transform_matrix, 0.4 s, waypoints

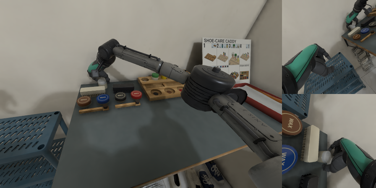R 725 12 46, 36 -22 -90, 52 85 0, 36, tips 15 11 125, 15 82 126, 6 43 74, -10 40 66, -21 39 60. L 433 328 160, 23 -15 -96, -95 16 -25, 14, tips 15 -26 124, 15 -68 125, 6 -43 74, -10 -40 66, -21 -39 60. Base. Head -17 22. Camera 196 -27 323, 77 -27 -58, -29 -96 7
right matrix: -0.771 0.522 0.364 0.725 0.473 0.853 -0.222 0.012 -0.426 0.002 -0.905 0.046; gripper: 0.036; thumb: 0.015 0.011 0.125; index: 0.015 0.082 0.126; middle: 0.006 0.043 0.074; ring: -0.010 0.040 0.066; little: -0.021 0.039 0.060
left matrix: -0.196 -0.953 0.230 0.433 -0.975 0.164 -0.150 0.328 0.105 -0.254 -0.961 0.160; gripper: 0.014; thumb: 0.015 -0.026 0.124; index: 0.015 -0.068 0.125; middle: 0.006 -0.043 0.074; ring: -0.010 -0.040 0.066; little: -0.021 -0.039 0.060
base: 0.000 0.000 0.000
head: -0.298 0.385

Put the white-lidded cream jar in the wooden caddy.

right matrix: -0.771 0.523 0.365 0.726 0.473 0.853 -0.222 0.012 -0.427 0.001 -0.904 0.043; gripper: 0.032; thumb: 0.015 0.016 0.125; index: 0.015 0.078 0.126
left matrix: -0.196 -0.953 0.230 0.432 -0.975 0.164 -0.150 0.328 0.105 -0.254 -0.961 0.160
